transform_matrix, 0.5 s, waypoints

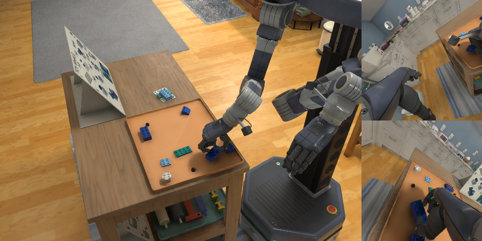R 490 -38 30, 0 0 -100, 90 -44 0, 15, tips 17 25 107, 17 67 108, 7 44 67, -9 41 60, -21 41 54. L 382 239 180, 0 0 -100, -100 0 0, 96, tips 15 12 123, 21 -106 124, 4 -106 125, -13 -107 122, -28 -104 102. Camera 1009 638 920, -38 -65 -65, -84 53 -5
right matrix: 0.445 0.896 0.003 0.490 0.896 -0.445 -0.001 -0.038 0.000 0.003 -1.000 0.030; gripper: 0.015; thumb: 0.017 0.025 0.107; index: 0.017 0.067 0.108; middle: 0.007 0.044 0.067; ring: -0.009 0.041 0.060; little: -0.021 0.041 0.054
left matrix: -0.001 -1.000 0.000 0.382 -1.000 0.001 -0.003 0.239 0.003 0.000 -1.000 0.180; gripper: 0.096; thumb: 0.015 0.012 0.123; index: 0.021 -0.106 0.124; middle: 0.004 -0.106 0.125; ring: -0.013 -0.107 0.122; little: -0.028 -0.104 0.102

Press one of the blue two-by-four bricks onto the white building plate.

right matrix: 0.445 0.895 0.001 0.490 0.895 -0.445 -0.004 -0.038 -0.003 0.003 -1.000 0.049; gripper: 0.000; thumb: 0.017 0.032 0.105; index: 0.018 0.061 0.105; middle: 0.007 0.045 0.063; ring: -0.010 0.042 0.057; little: -0.021 0.041 0.052
